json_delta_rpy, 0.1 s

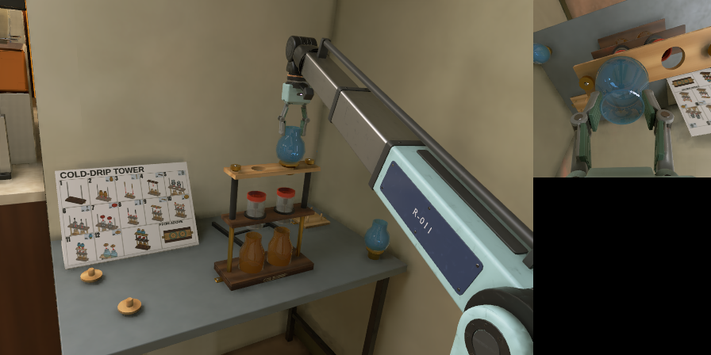R 831 -176 1216, 0 0 -100, 23 97 0, 51. Camera -78 466 1433, 81 -50 -32, -50 -86 9

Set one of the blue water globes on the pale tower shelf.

{"arm": {"position": {"x": 0.0, "y": 0.0, "z": -1.6}, "grip": 0.41}}
